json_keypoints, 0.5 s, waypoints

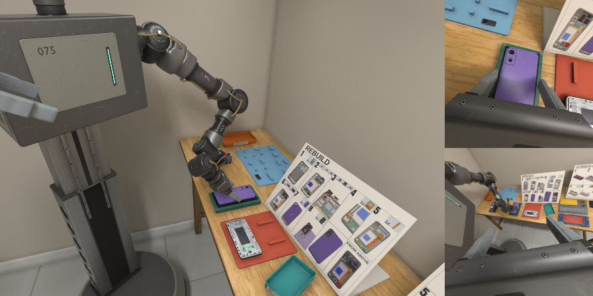R 368 -168 590, 10 81 -57, 99 -14 -3, 110. L 348 385 48, 36 56 -75, 84 -54 0, 84. Base. Camera 805 -266 719, -54 67 -51, 77 64 2
{"right": {"points": [356.2, -265.2, 658.9, 304.1, -158.3, 592.0, 432.7, -177.1, 588.2]}, "left": {"points": [304.9, 317.9, 137.5, 391.9, 356.8, 47.7, 303.9, 413.0, 47.5]}, "base": [0.0, 0.0, 0.000]}

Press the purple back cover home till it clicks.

{"right": {"points": [356.3, -265.2, 658.9, 304.2, -158.3, 592.0, 432.8, -177.0, 588.2]}, "left": {"points": [304.1, 318.2, 140.7, 374.6, 368.4, 51.6, 320.4, 403.1, 51.4]}}
